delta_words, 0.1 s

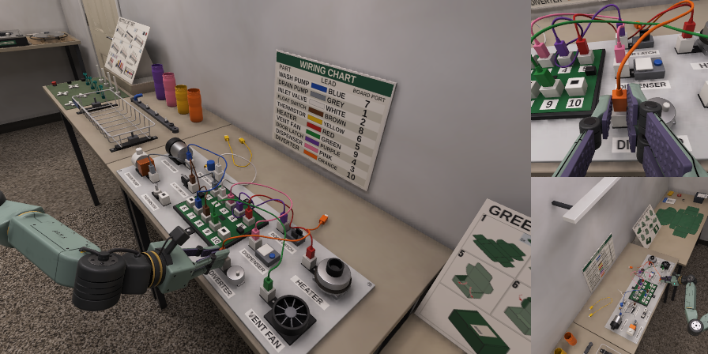R -95 526 459, 62 46 63, 66 11 -74, 15. Base. Camera 1450, 2 57 82, 100 -3 0

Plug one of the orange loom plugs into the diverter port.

R down 2 away 1 tipnear 1 tipleft 1 open 11 B500500500
